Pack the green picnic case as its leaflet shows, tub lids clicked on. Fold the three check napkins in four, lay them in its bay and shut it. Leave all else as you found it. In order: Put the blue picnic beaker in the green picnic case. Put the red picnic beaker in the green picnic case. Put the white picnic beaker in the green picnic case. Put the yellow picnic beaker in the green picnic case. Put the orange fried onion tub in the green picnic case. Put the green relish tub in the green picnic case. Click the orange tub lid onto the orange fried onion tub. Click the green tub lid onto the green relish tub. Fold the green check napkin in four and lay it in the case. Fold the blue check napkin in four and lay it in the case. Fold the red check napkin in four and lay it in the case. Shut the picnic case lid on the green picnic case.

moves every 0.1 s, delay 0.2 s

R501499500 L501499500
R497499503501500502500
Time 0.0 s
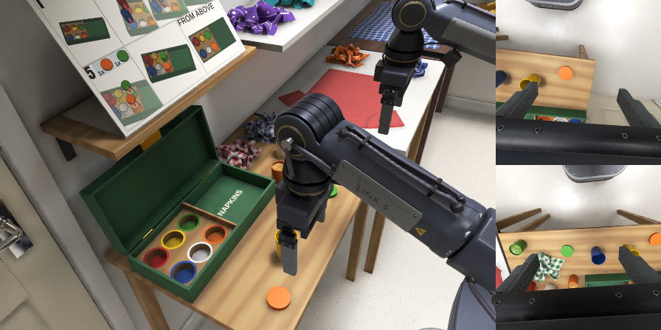C540 R568619422500600500451500413110e639589402 L514629347500600500451500413110e571593298

R490498509503500505500
R482497516505500508500
R476496522506500510500
R472496525507500512500
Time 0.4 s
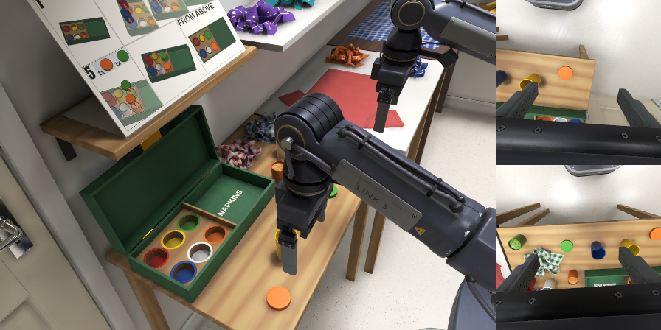C540 R565619424496600502451500413110e638589402 L514629347500600500451500413110e571594298

R471495526508500513500
R471494526508500513500
R471494526508500513500
R475495522507500511500
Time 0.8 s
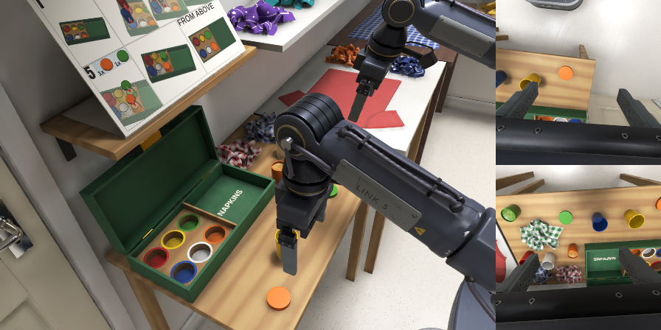C540 R553617434479597512451500413110e635590402 L514629347500600500451500413110e571594298

R482496517506500508500
R490497510503500505500
hold
hold
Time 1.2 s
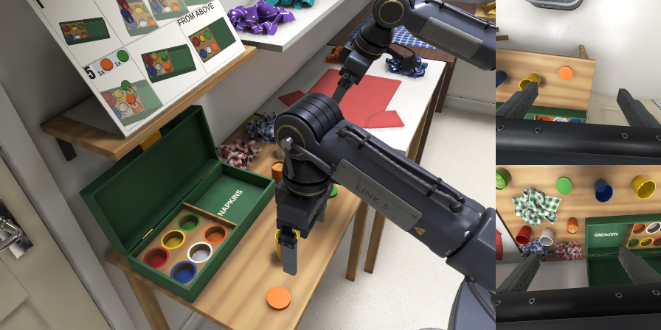C540 R543616442466592520451501413110e631591403 L514629347500600500451500413110e571594298

hold
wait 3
R502499499
hold
hold
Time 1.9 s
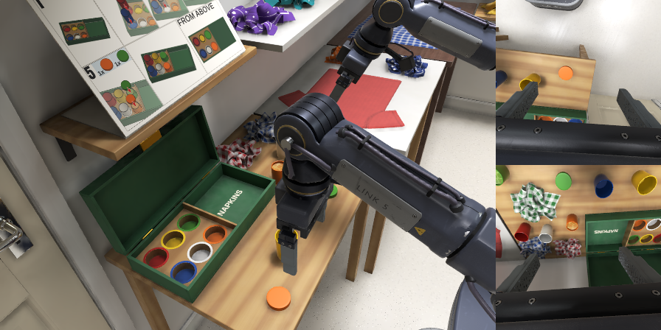C540 R543616443465591520451500413110e631591404 L514629347500600500451500413110e571594298

hold
R494494499502500503500
R486487499504500507500
R477480499507500510500
R471476499508500513500
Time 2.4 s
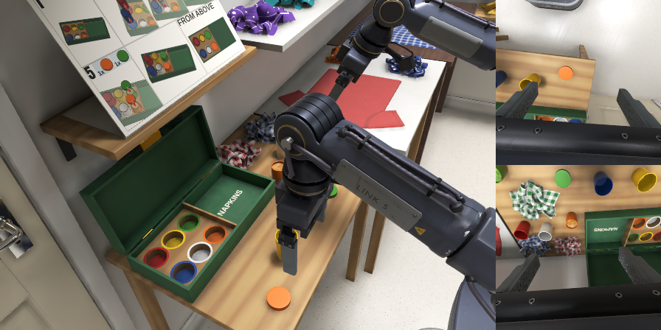C540 R541614442462590521451500413110e631591404 L514629347500600500451500413110e571594298

R469474499508500514500
R469473500508500514500
R470473500509500514500
R469473499509500514500
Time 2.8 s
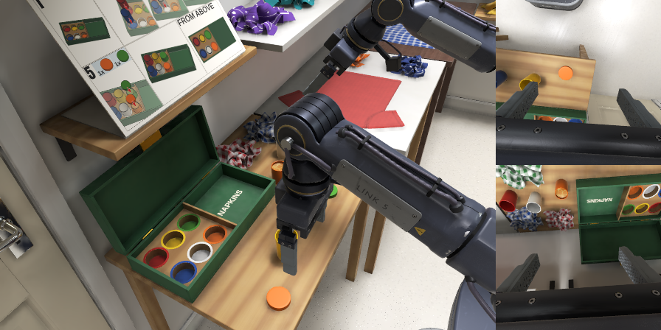C540 R529605442447579530451500413110e628591401 L514629347500600500451500413110e571594298

R469472498509500514500
R469473499509500514500
R469472499509500514500
R470472499508500514500
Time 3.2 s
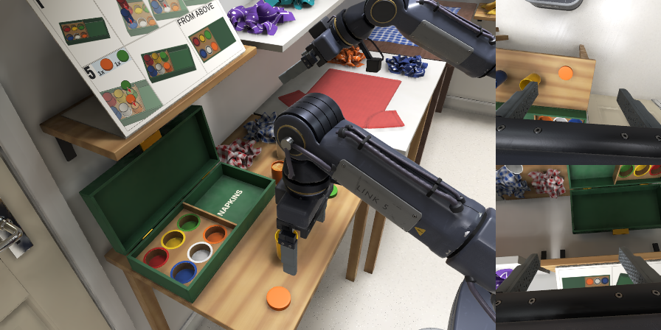C540 R516594441433564538451500413110e622593399 L514629347500600500451500413110e571593298

R470472498508499515500
R471473499508499514500
R474474498508500513500
R477478499507500511500
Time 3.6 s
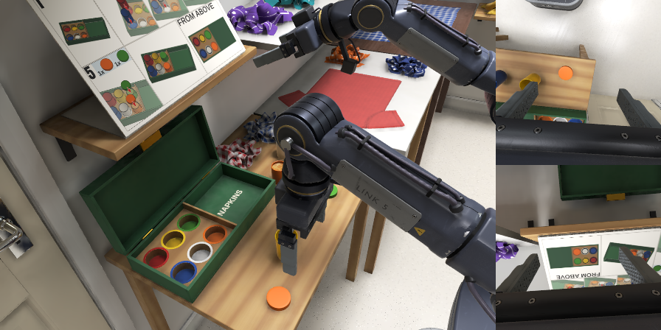C540 R503582440421544543452500413110e615596397 L514629347500600500451500413110e571593298

R483482498506500509500
R489488499504500507500
R495493500
hold
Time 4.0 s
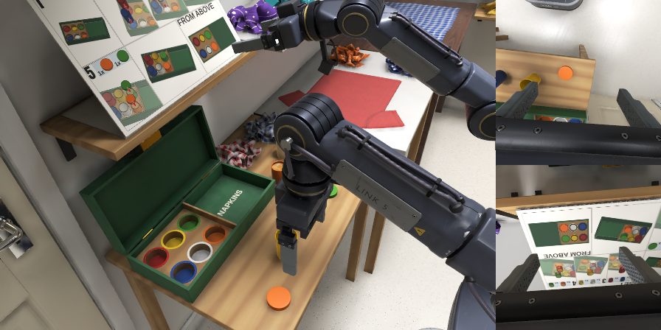C540 R494575439416529547451500413110e607601397 L514629347500600500451500413110e571593298

hold
hold
hold
hold
R502499500
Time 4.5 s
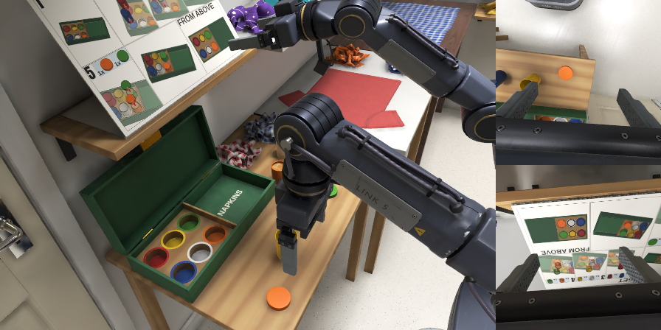C540 R493573439416527547451500413110e605602397 L514629347500600500451500413110e571593298

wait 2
R510505502499500498500 L503501501501500501500
R519513503498500496500 L506503502501501502500
R530521504496500494500 L509504504502502503500
R536527505495500492500 L510506505502502503500
R539530506494500491500e540482498 L510506506502502503500
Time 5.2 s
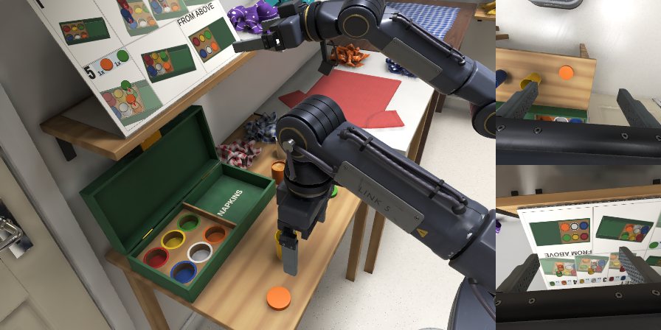C540 R496576440417529547451501413110e610599396 L515630347499600501451500413110e572593297

R539530506494500491500e537486500 L510506506503502503500
R539530506494500491500 L510506506503502504500
R539529506495500491500 L510506505503502504500
R539530506495500491500 L509506506502502503500
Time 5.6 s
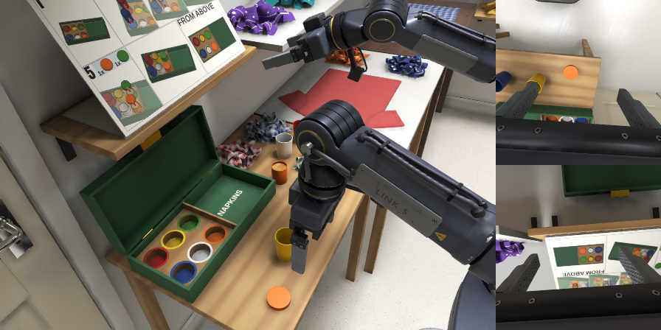C540 R513589443421544543452500412110e631590397 L519633350494600505448501415110e577592292

R540530506494501491500 L510506506502502503500
R538529505494501491500 L510506506503502503500
R539529505494500490500 L510506505503502504500
R540530505494500490500 L510506505503502504500
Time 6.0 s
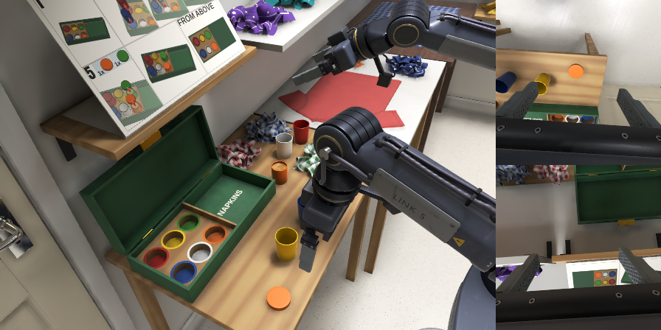C540 R526600446427555541451500413110e642588400 L522636352490599507446500416110e579591290

R540530505494500491500 L510506505502502503500
R539528505495500491500 L510506505502502503500
R540529506495500491500 L510506506503502504500
R539529505495500491500 L510506505503502504500
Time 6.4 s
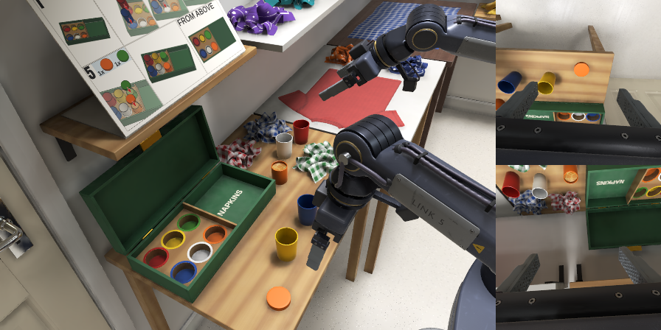C540 R542613449435567536451500413110e654588406 L526638354485598511443501418110e582591287

R539529505494500491500 L509506505503502503500
R539529505494500491500 L509506505502502503500
R539528505495500491500 L510506505502502503500
R539528504495500491500 L510506505503502503500
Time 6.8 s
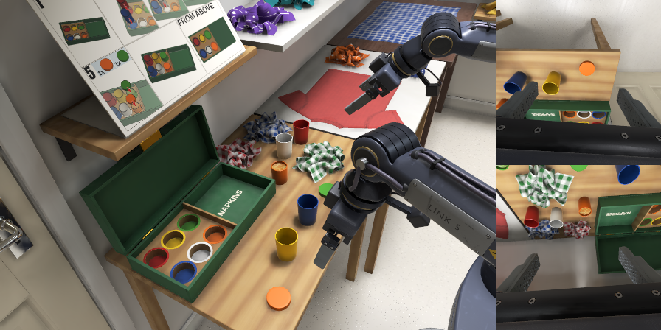C540 R558625452444577531452500413110e666591413 L529641357480597515441501419110e585591284

R539528504494500491500 L510506505503502503500
R536526504495501491500 L509506505502502503500
R531522504496500493500e516510510 L507505504502502503500
R523516502497500495500e513509508 L505503502
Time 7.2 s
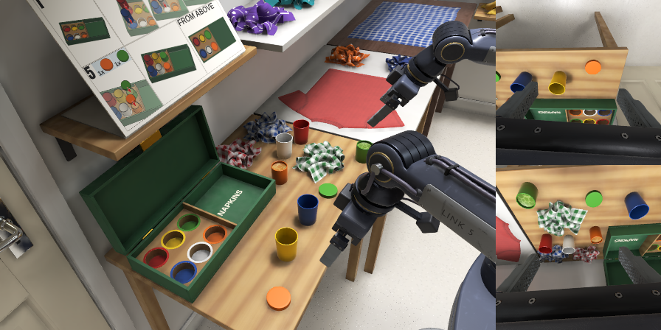C540 R574637455455586525452500412110e676595420 L533644360476595519439501421110e587591281

R517511501497500496500e509506506 L505502501501501502500
R509505500
hold
hold
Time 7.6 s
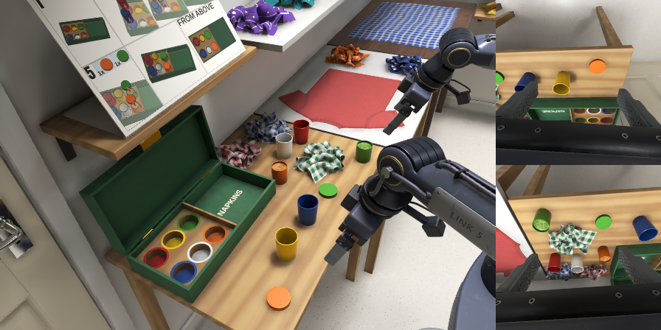C540 R584645456462590521451500413110e681599423 L535646361473594521437500422110e588591280

hold
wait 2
R499499499 L501499499
hold
hold
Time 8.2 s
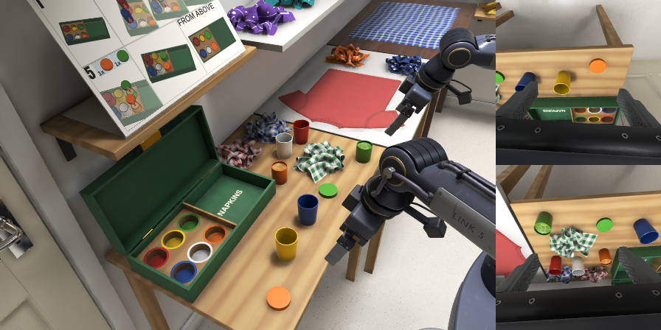C540 R585645457463591520451500413110e681599423 L535646361473594521437499422110e588591280

hold
B501500500
B507501500
B519503500
B533505500
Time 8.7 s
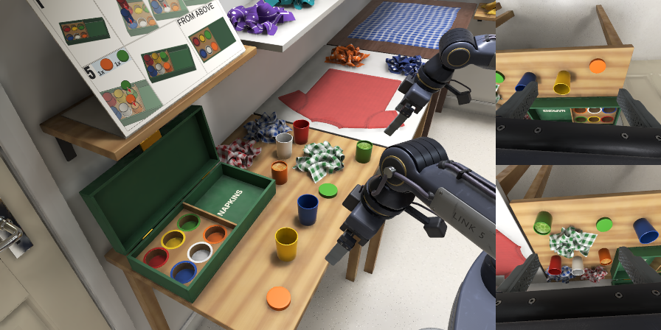C540 R584645457463591520451500413110e681598423 L535646361473594521437499422110e588591280

B546507500
B556509500
B562510500
B563510500
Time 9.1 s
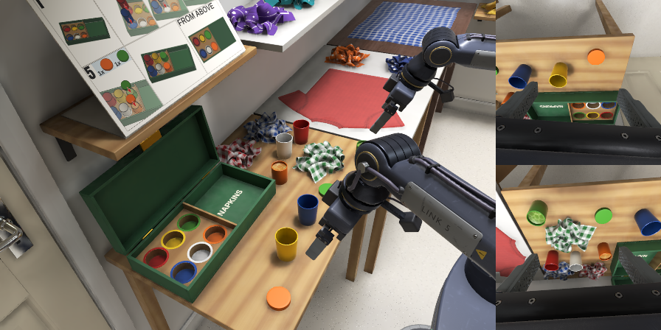C540 R571645462463590520451500413110e664598430 L522645366473594521437499422110e571591286

B562510500
L501499499 B558509500
B550508500
B540506500
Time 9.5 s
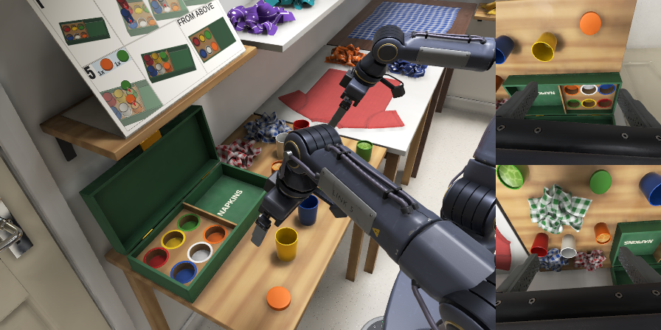C540 R548645470463591520451500413110e645598437 L499646375473594521437499422110e552591293

B527504500
B513502500
hold
hold
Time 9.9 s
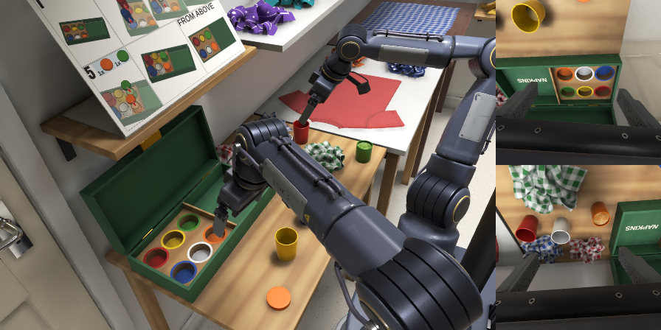C540 R531645476463591520451500413110e628599443 L482646381473594521437500422110e535591299

hold
hold
hold
hold
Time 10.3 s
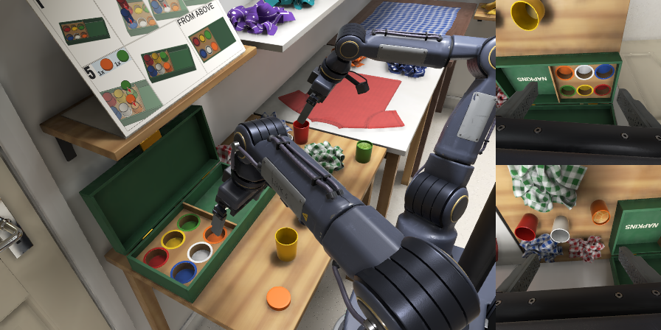C540 R531645476463591520451500413110e628599443 L482646381473594521437499422110e535591299

hold
R501504505 L507504505501502500500
R501509513500501500494 L514509512501505501494
R502515520501501501500 L522515520501508501500
